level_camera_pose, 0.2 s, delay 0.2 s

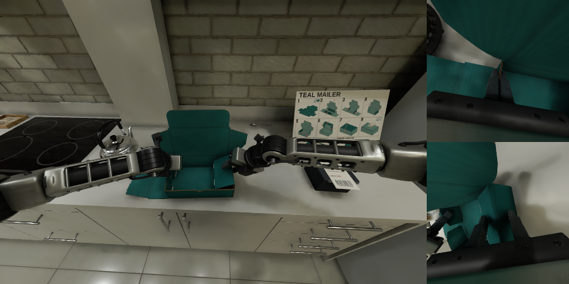R 63 434 344, -48 81 35, 86 50 1, 40. L -163 448 372, -1 80 60, 100 0 2, 2. Base. Head 0 41. Camera 1324, 0 66 75, 100 0 0
R516608336452581535586550501040 L459612343499580560600500502002 B500500500 E500500

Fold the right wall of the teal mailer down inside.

R514613337484590542599517501040 L459612343499580560600500501000
